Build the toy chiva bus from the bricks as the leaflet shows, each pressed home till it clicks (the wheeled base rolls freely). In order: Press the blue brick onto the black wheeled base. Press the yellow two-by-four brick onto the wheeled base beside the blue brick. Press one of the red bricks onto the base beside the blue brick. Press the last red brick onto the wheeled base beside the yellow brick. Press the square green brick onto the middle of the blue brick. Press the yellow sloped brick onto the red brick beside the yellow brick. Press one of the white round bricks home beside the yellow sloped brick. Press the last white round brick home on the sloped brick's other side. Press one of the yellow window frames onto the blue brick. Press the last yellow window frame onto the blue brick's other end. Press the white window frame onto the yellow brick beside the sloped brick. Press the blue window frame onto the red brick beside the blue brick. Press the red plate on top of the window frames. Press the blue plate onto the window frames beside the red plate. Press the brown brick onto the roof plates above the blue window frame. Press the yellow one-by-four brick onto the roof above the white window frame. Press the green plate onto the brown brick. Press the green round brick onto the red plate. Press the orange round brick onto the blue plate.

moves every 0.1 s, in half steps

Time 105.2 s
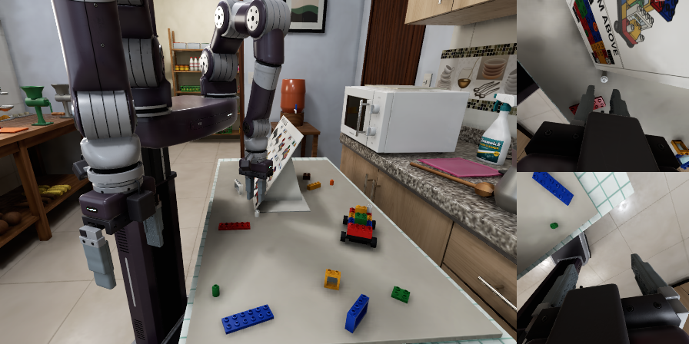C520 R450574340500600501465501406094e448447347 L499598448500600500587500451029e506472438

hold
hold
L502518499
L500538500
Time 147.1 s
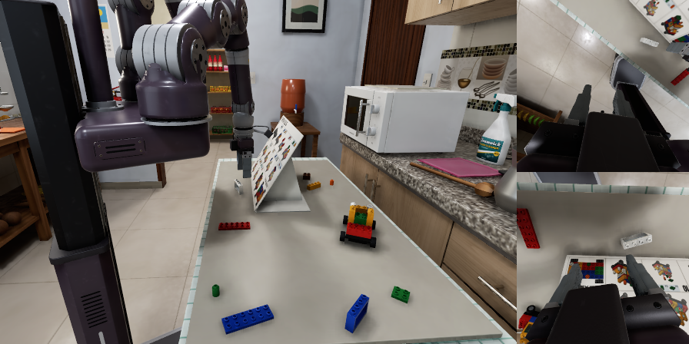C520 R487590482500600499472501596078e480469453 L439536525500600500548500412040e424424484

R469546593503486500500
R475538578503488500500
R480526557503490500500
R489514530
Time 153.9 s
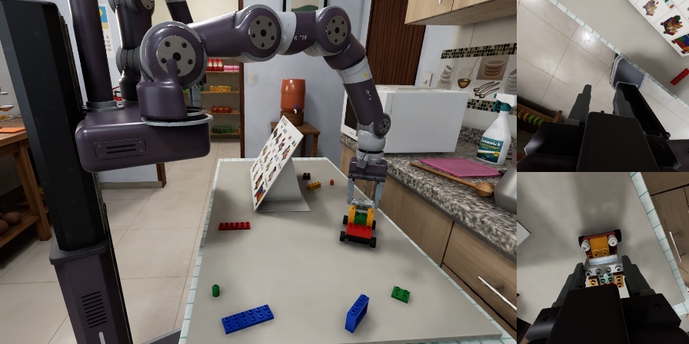C520 R576593427500600500593500463063e534482410 L439536525500600500548500412040e424424484

R498504501
hold
hold
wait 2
R499500498
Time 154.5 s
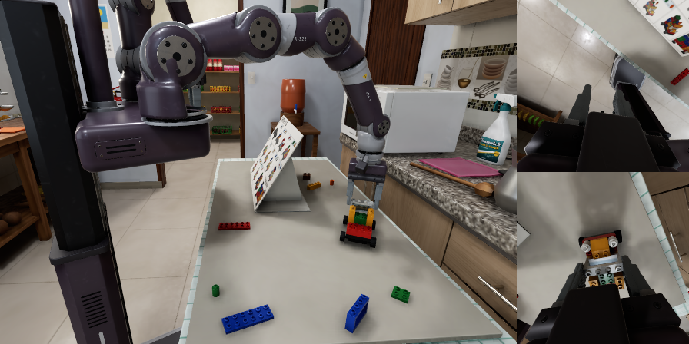C520 R576594428500600500593500463063e534483410 L439536525500600500548500412040e424424484

R499500498500500503500
R497502500
R497502500
R500502500
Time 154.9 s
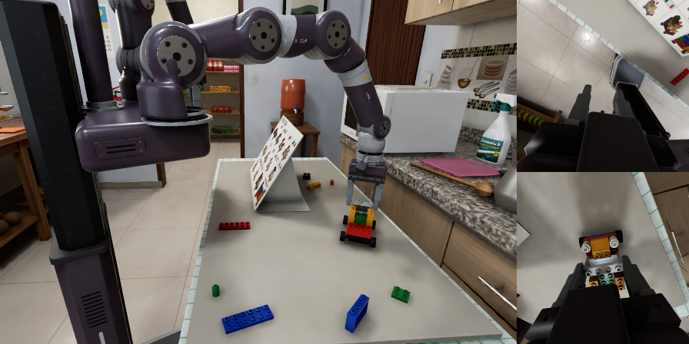C520 R576594428499600500593501463063e534484410 L439536525500600500548500412040e424424484

R500504500
hold
hold
hold
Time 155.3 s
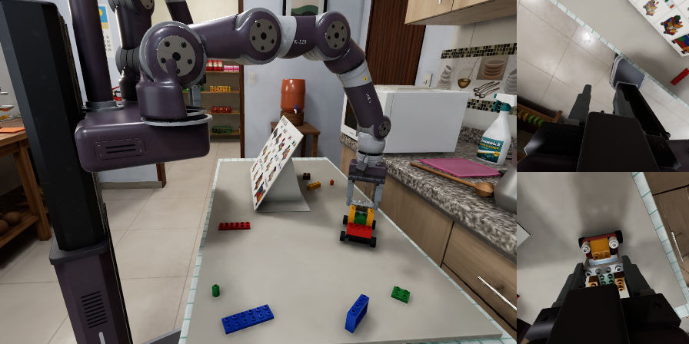C520 R576595428499600500593501463063e534485410 L439536525500600500548500412040e424424484

R497506497
R497510497
R497514497
R497520497
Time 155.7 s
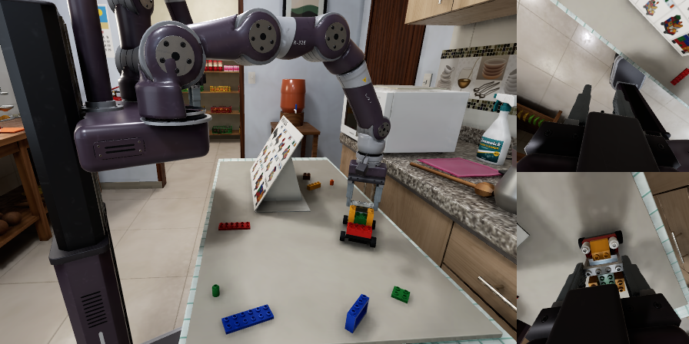C520 R576595428499600500593501463063e535485410 L439536525500600500548500412040e424424484

R497520497
R497522497
hold
hold
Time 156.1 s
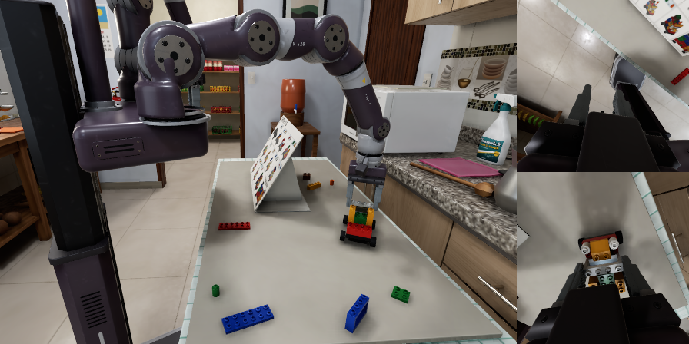C520 R576596428500600500593500463063e535486410 L438536525500600500548500412040e424424484

R498522494
hold
hold
R498514494
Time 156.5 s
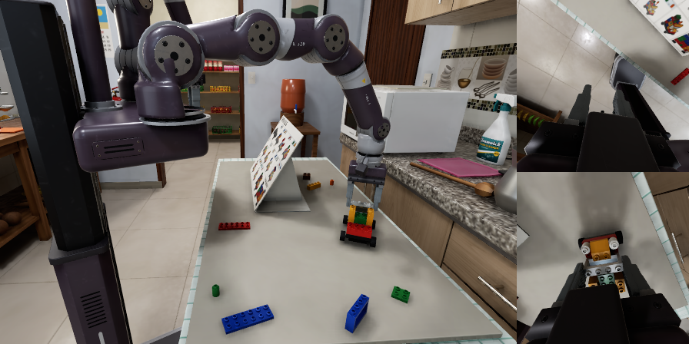C520 R576596428500600500593500463063e535486410 L438536525500600500548500412040e424424484

R498506494
R497500497
R497498497500500500510
R497498497500500500509
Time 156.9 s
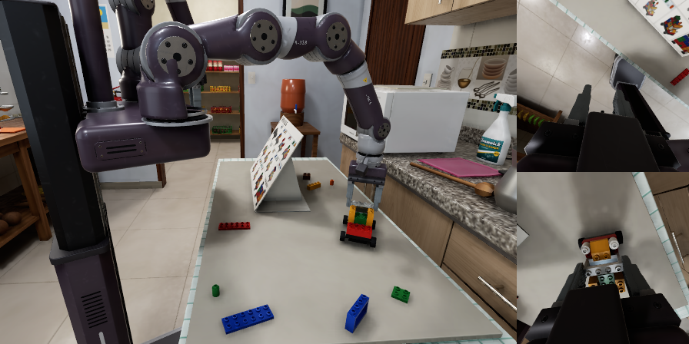C520 R576596428499600500593501463073e534485410 L439536525500600500548500412040e424424484

hold
hold
hold
hold
R498472494
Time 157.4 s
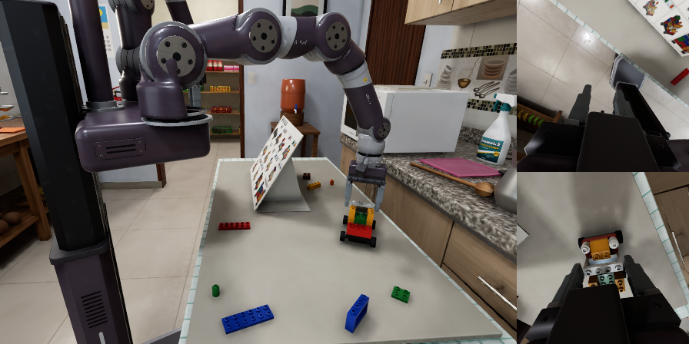C520 R576595428499600500593501463072e535485410 L439536525500600500548500412040e424424484

R493450485500498500500
R482456455500482500500
R469476421500466500506
R465492401500458500500
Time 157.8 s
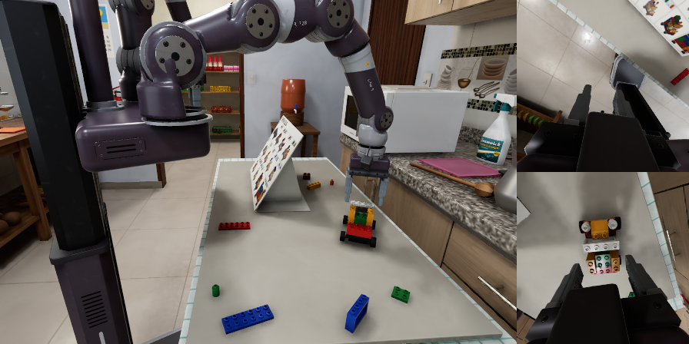C520 R573588419500600500597500475078e534474405 L439536525500600499548500412040e424424484

R463502397500456500500
R462508398500458500500
R461508397497458500500
R461506397497458500500
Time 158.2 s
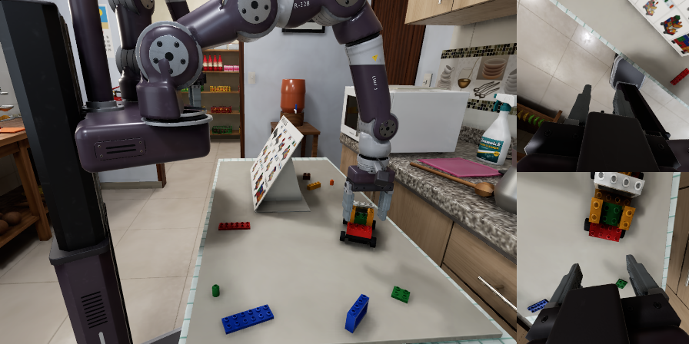C520 R565589397500600500600500506078e535469391 L439536525500600500548500412040e424424484

R461508397498456501500
R461510397500456500500e507494428 Le500502500
R462510398499456498500
R462516398497456500500
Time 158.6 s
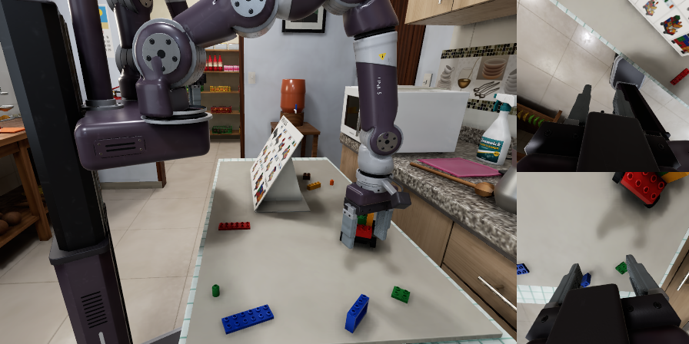C520 R557591375500600501592500538078e535467376 L439536525500600499548500412040e424424484

R462520398497456500500
R462524401500458500500
R463528405500460500500
R470526423497468500500
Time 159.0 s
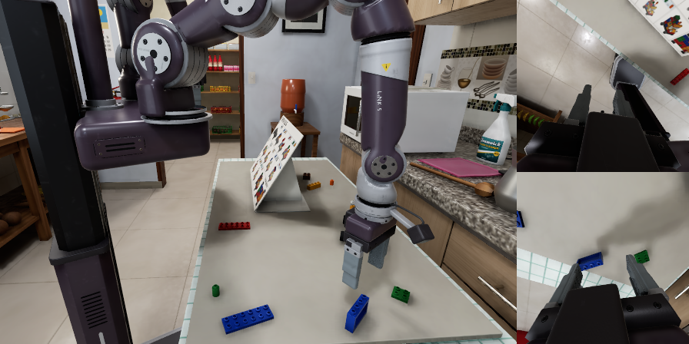C520 R551595357500600501579499562078e534471358 L439536525500600500548500412040e424425484

R477520443497476500500
R487512469
R496504490499496498500
hold
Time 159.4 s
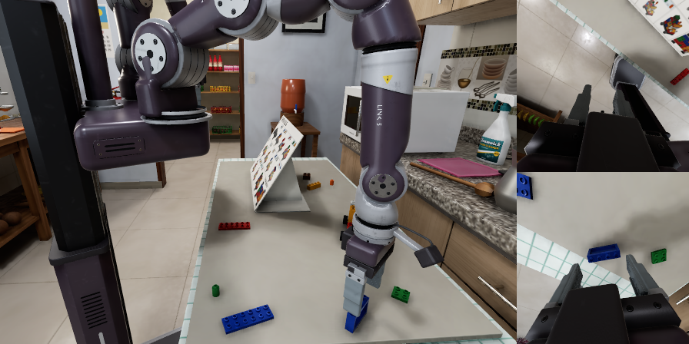C520 R547599347500600500569500573078e532474352 L439536524500600500548500412040e424425484

R498498501
R498500501
R497516505
R495534510500498500500
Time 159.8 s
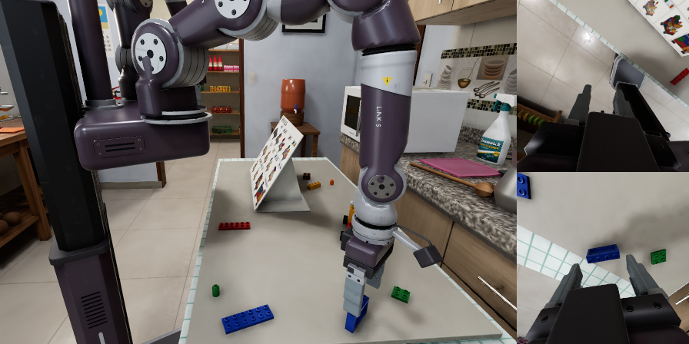C520 R547601347500600500569500573078e533475353 L439536525500600500548500412040e424425484

R497540508
R498536504500500500500
R498522501
hold
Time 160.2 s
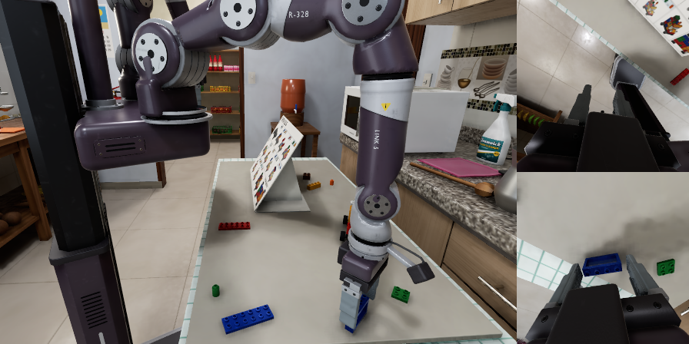C520 R547608348500600500568500573078e534482353 L439536525500600500548500412040e424425484

R497498500
R497496500500500500476
R497498500
hold
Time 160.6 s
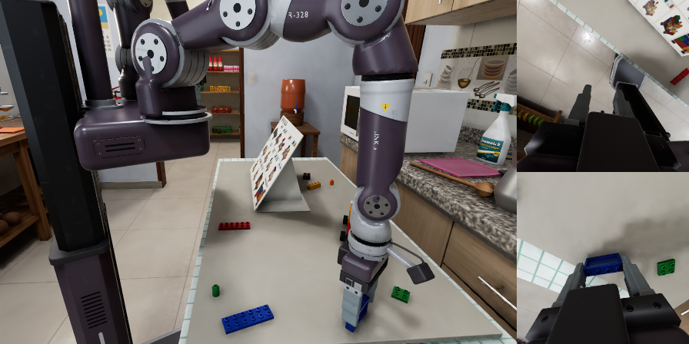C520 R547608348500600500568500573063e534482353 L439536525500600500548500412040e424425484

hold
hold
hold
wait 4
R499472508500504500500
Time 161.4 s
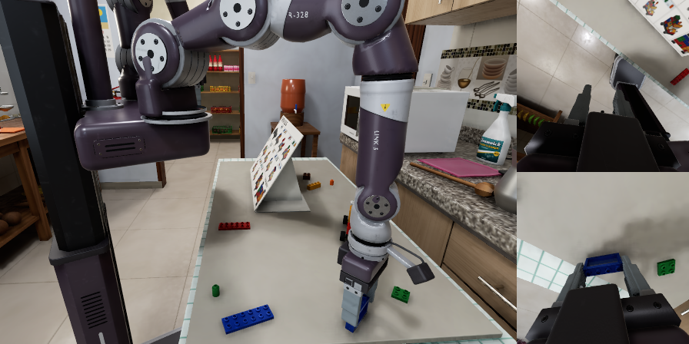C520 R547608349500600500568500573063e534482353 L439536525500600500548500412040e424425484

R504446520500510500500
R516436549500526500500
R526442578500546500500
R531446594500554500500
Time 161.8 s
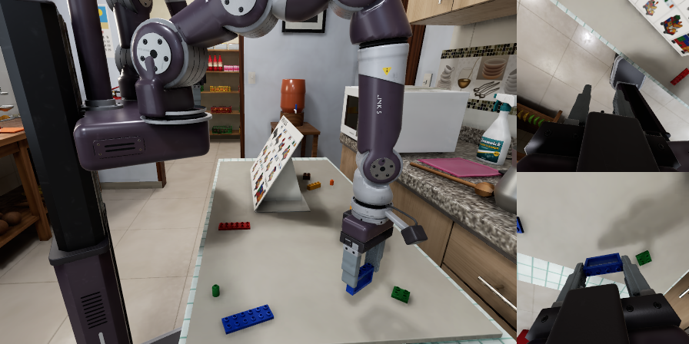C520 R551595360500600499584500554063e534471362 L439536524500600500548500412040e424425484

R535448599503556500500
R535450599503556500500
R533452599503558500500
R534456600503560500500
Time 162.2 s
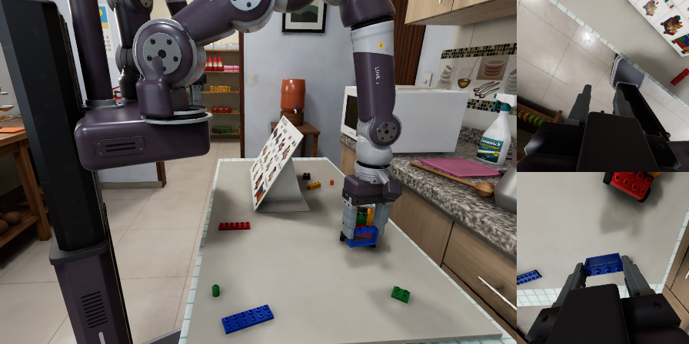C520 R558585381500600500599500515063e534463379 L439536525500600500548500412040e424425484

R535464602503562500500
R538476605501558502500
R537488603502552499500
R531498587502544499500
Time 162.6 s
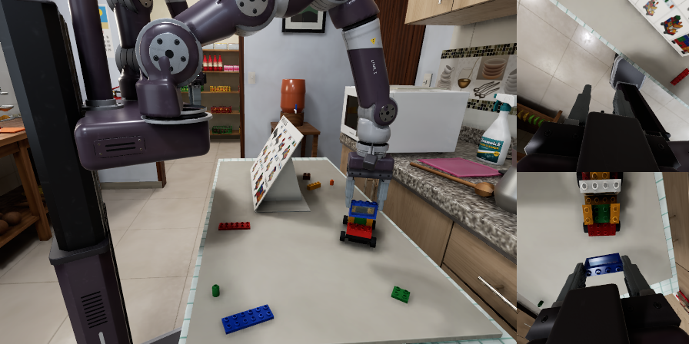C520 R566581403500600499597500474063e532462394 L439536525500600500548500412040e424425484

R521504564503532500500
R510504533503518500500
hold
hold
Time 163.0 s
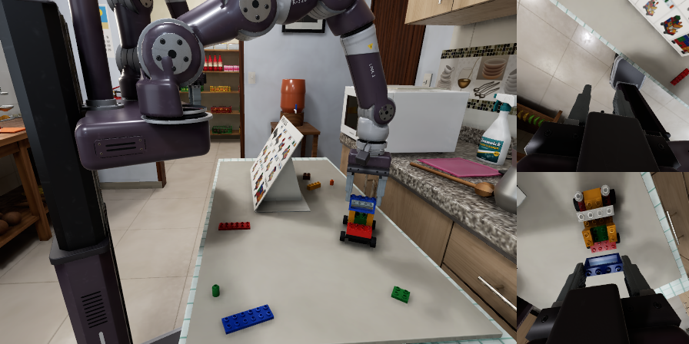C520 R568582409500600500593500463063e532465399 L439536525500600500548500412040e424425484

R499498498
R500502500
R500512500
R500524500
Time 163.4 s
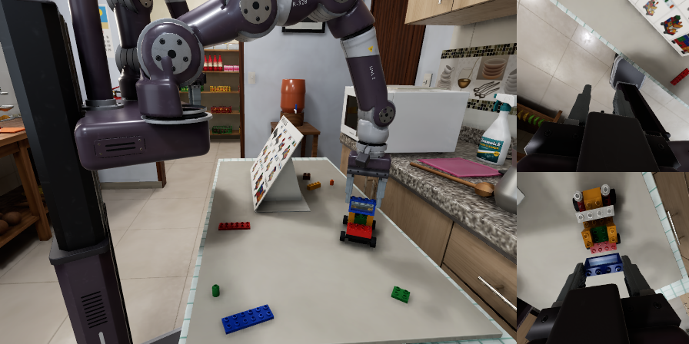C520 R568584409500600500593500463063e533466399 L439536525500600500548500412040e424425484

R502532499
R499536498
R499532498
R499526498
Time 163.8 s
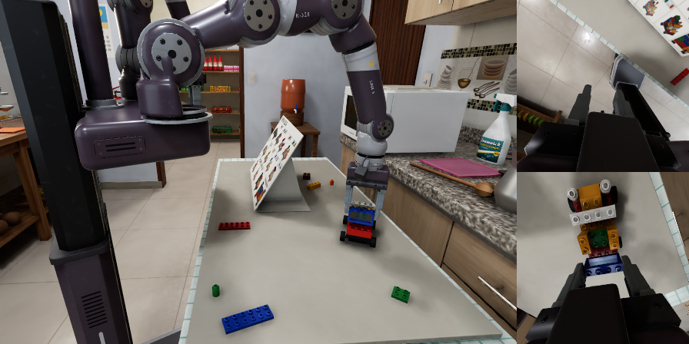C520 R569591409500600500593500463063e535472400 L439536525500600500548500412040e424425484

R499518498
R497512500
hold
hold
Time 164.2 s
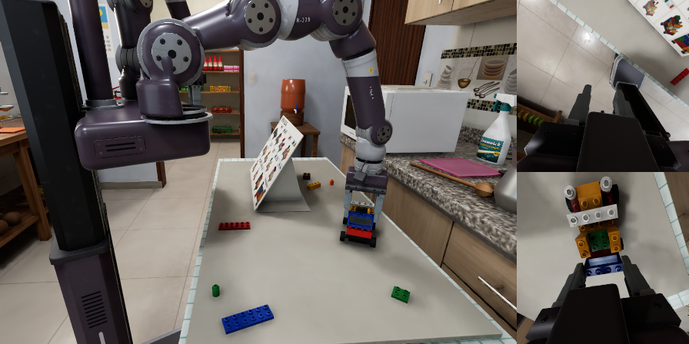C520 R568594409500600500593500463063e536475400 L439536525500600500548500412040e424425484

hold
hold
R500498500
hold
R499498498
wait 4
R499500498
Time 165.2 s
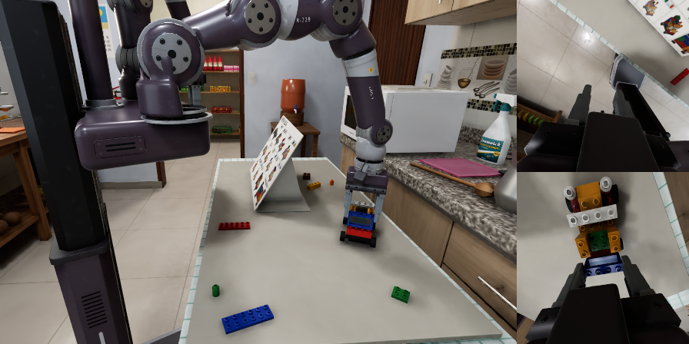C520 R569594409500600500593500463063e536475400 L439536525500600500548500412040e424425484

R499502498
R499504498
R499504498
R497502500
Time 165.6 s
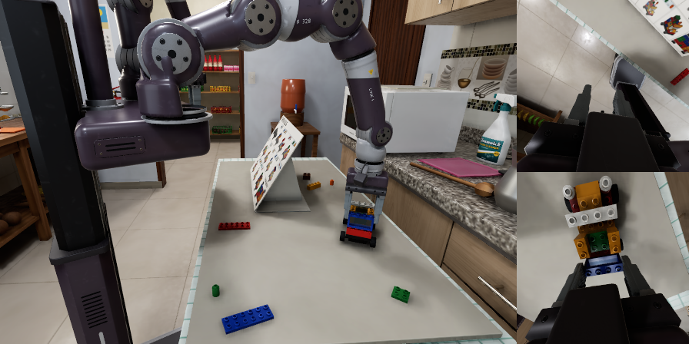C520 R569595409500600500593500463063e536476400 L439536525500600500548500412040e424425484

R497502500
hold
R497502500498500501500
hold
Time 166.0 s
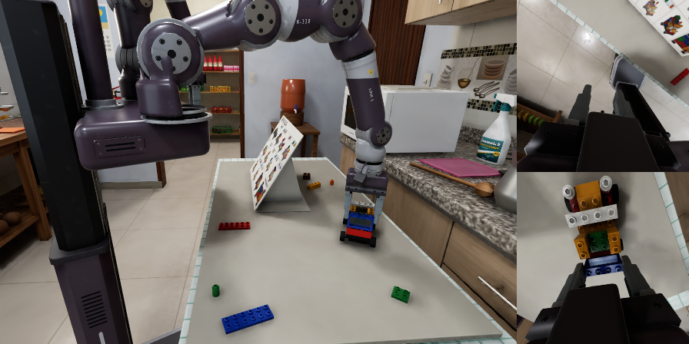C520 R569595409500600500593500463063e536476400 L439536525500600500548500412040e424425484

hold
R497500497
R497498497500500500510
R497498500500500500509
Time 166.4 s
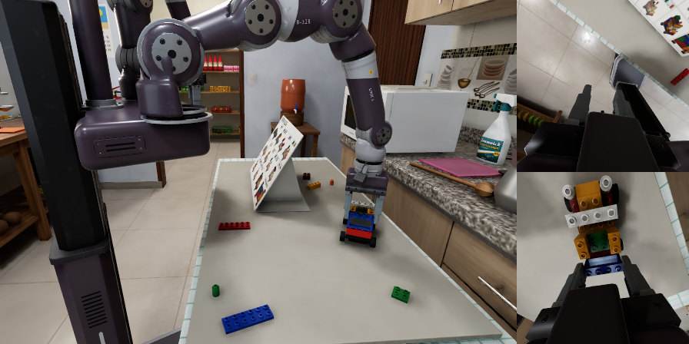C520 R569595409500600499593500463067e536476400 L439536525500600500548500412040e424425484

hold
hold
R499498498
hold
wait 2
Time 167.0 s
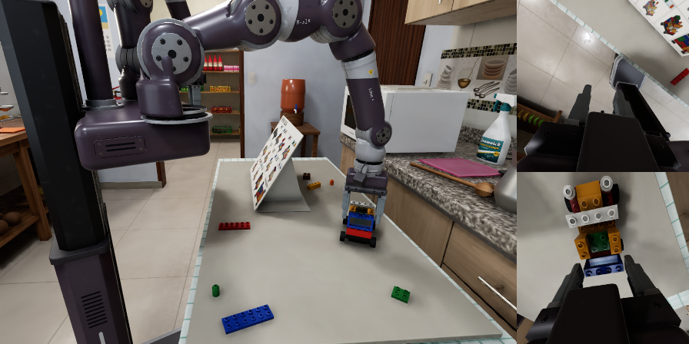C520 R568595409500600499593500463072e536476400 L439536525500600500548500412040e424425484

R500474503500496500500
R501454504500488500500
R501458507500464500500
R502474509500440500500
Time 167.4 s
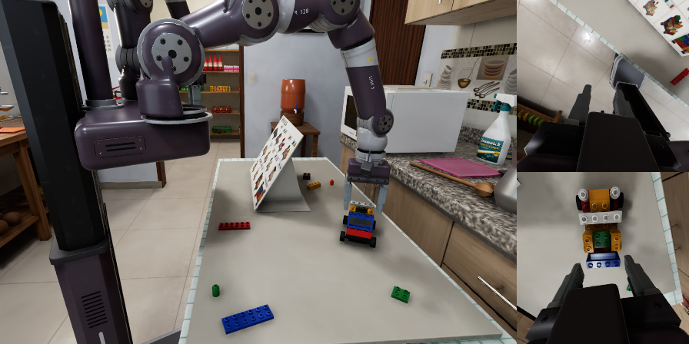C520 R569588411500600499598500481072e534471400 L439536525500600500548500412040e424425484

R503484513500430500500
R505490515500428500500
R506494516500426500500
R506496516500426500500
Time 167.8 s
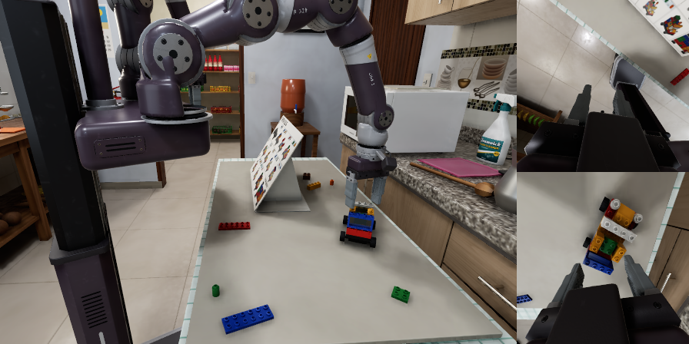C520 R570586414500600500594500535072e533470402 L439536525500600500548500412040e424425484

R505500515500428500500
R503504513500428500500
R503506513500428500500
R503506513500428500500
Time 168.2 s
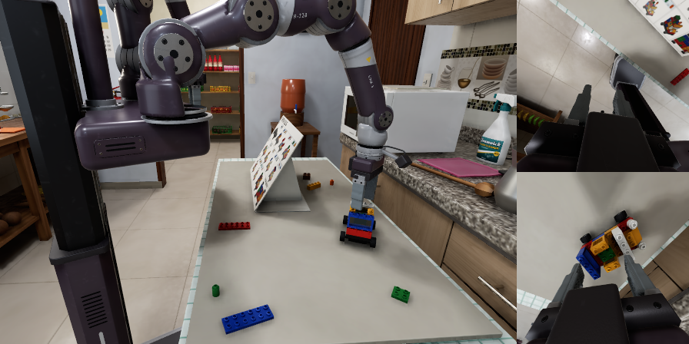C520 R572587417500600500562500578072e534472404 L439536525500600500548500412040e424425484

R504506510500438500500
R502504509502454499500
R501502504502474499500
hold
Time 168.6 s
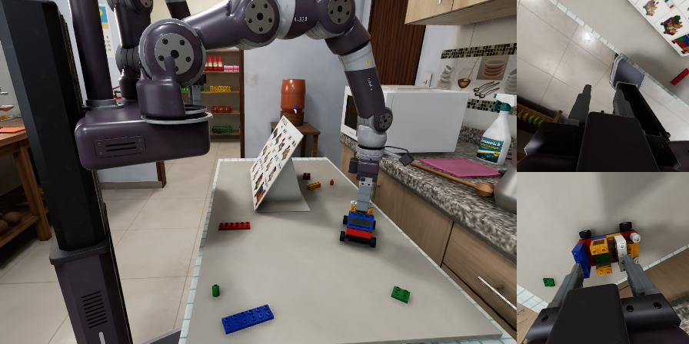C520 R572588419500600500537500593072e534474405 L439536525500600500548500412040e424425484

hold
hold
hold
R499502498
R497508497
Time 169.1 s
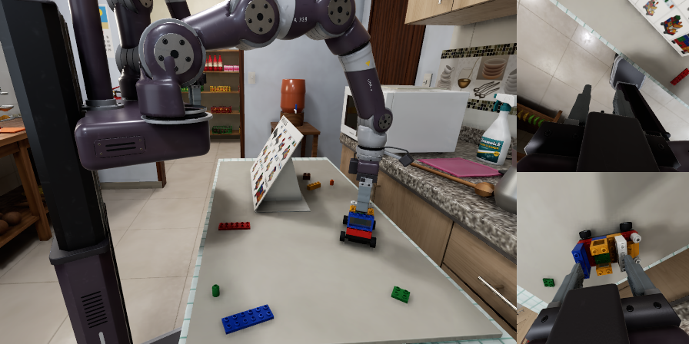C520 R572589419500600500537500593072e534474405 L439536525500600500548500412040e424425484

R496510498
R497508500
R499506498
R499504498
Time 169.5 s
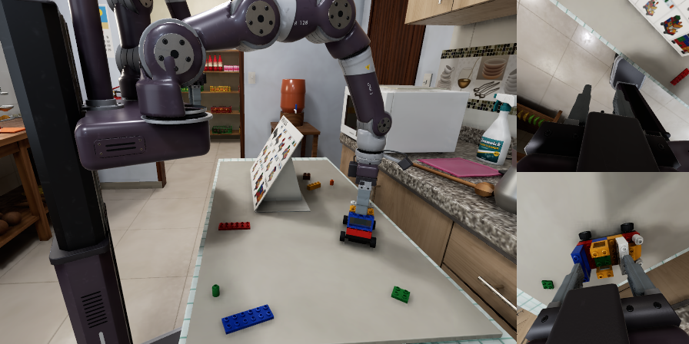C520 R572591419500600500537500593072e534476405 L439536525500600500548500412040e424425484

R499508498
R500514500502500499500
R500518500504500499500
R500520500506500498500
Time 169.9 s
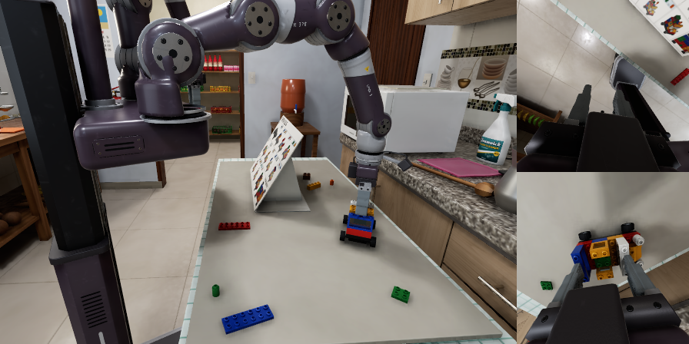C520 R572591419500600501537499593072e535477405 L439536525500600500548500412040e424425484

R499524498
R497530497504500499500
hold
hold
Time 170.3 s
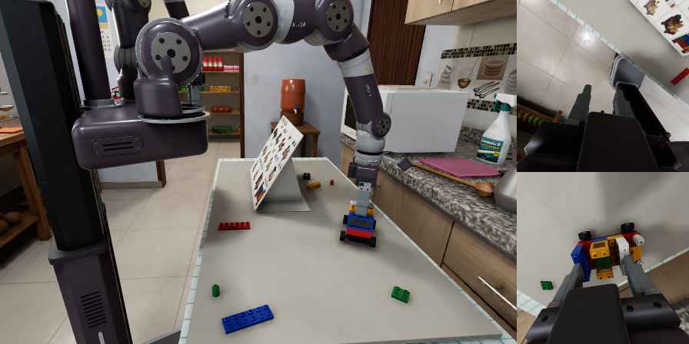C520 R572591419501600500538499593072e535477405 L438536525500600500548499412040e424425484

R499530498
hold
hold
R499516498504500499500
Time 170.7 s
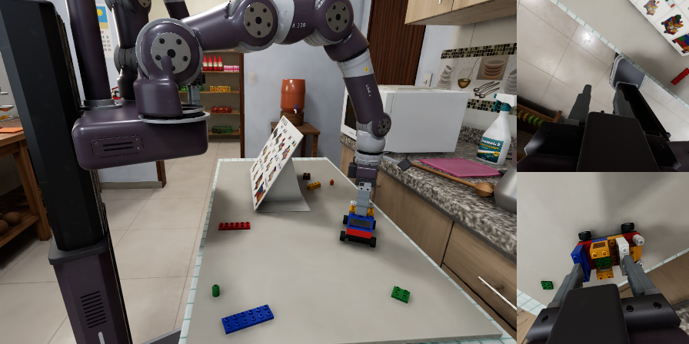C520 R572591419500600500538500593072e535478405 L438536525500600500548499412040e424425484

R499506498503500500500
R499500498
R499496498502500499500
hold
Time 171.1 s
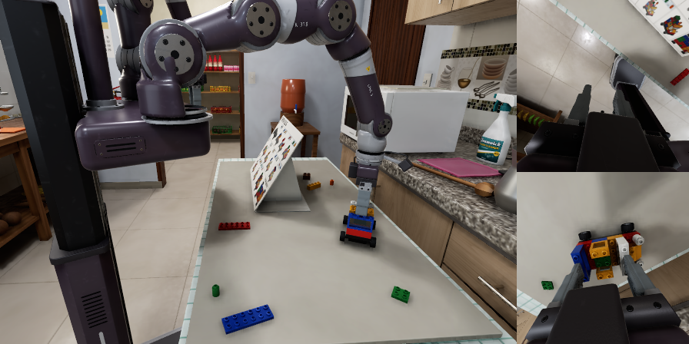C520 R572591419500600500538500593072e534477405 L439536525500600500548500412040e424425484

hold
hold
hold
R492476499500504500500
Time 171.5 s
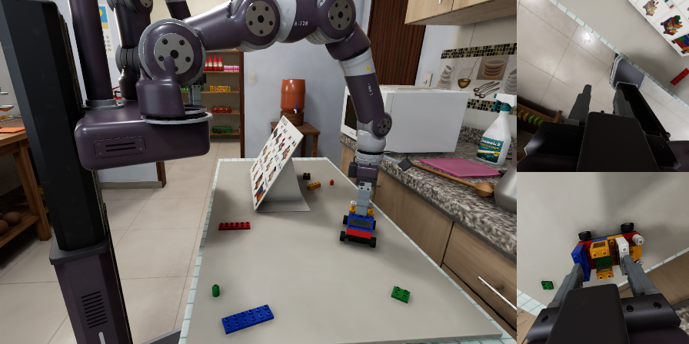C520 R572591419500600500538500592072e534476405 L439536525500600500548500412040e424425483

R483456502500512500500
R469462503500534500500
R456482507500558500522
R447494509500572500500
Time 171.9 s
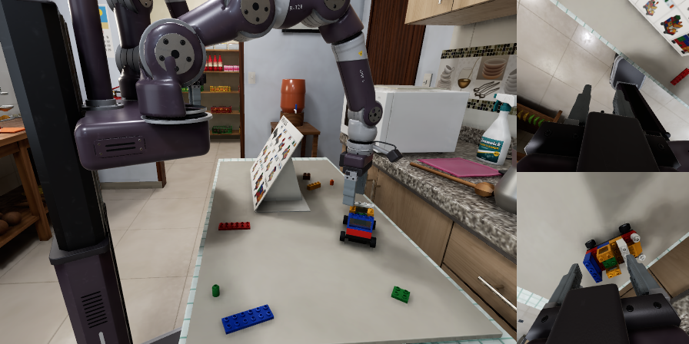C520 R565584420501600500565499576093e531468406 L439536525500600500548500412040e424424484

R444498509501572502500
R443500507501572502500
R443500507501572502500
R444500509501572502500
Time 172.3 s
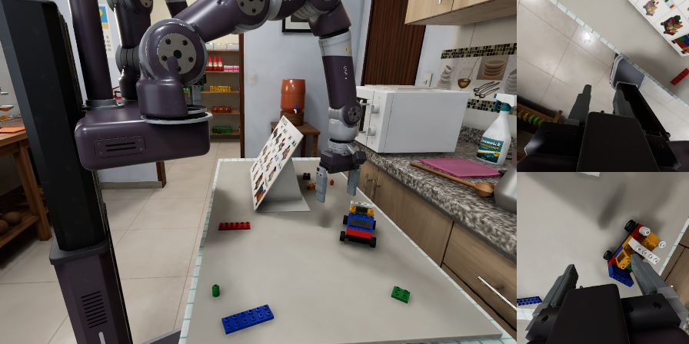C520 R553585422501600500595499532094e527463409 L439536525500600500548500412040e424425484

R441500509500572503500
R443500507500572503500
R444502509500572500500
R444504509500574500500
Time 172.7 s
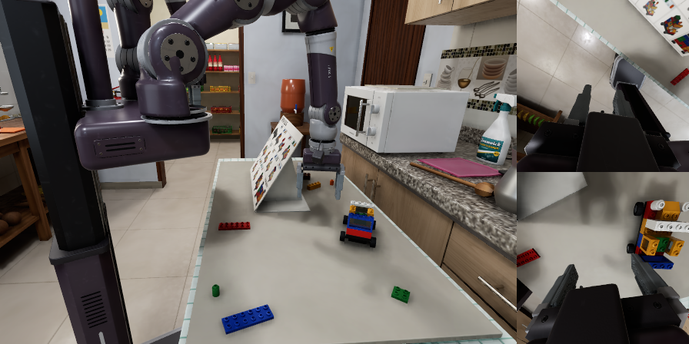C520 R541585424501600500598499479094e523461413 L439536525500600500548500412040e424425484

R446506507501574502500
R446508507501572502500
R446508507501572502500
R444510506501574502500
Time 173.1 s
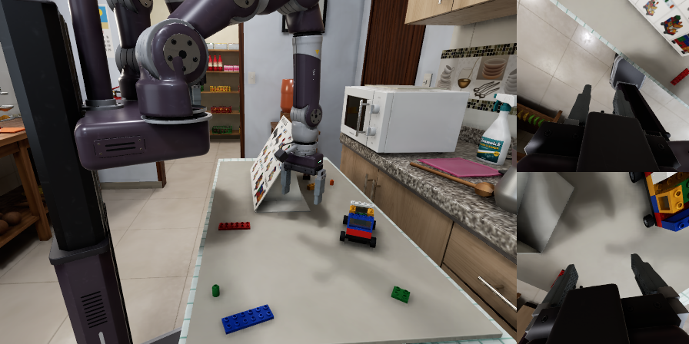C520 R529587425500600500572500431094e519460417 L439536525500600500548500412040e424425484

R446512507500574500500e488506532 Le500502500
R447514509500572500500e485510534
R450514509501570502500e481512530
R450516509501570502500e480514528
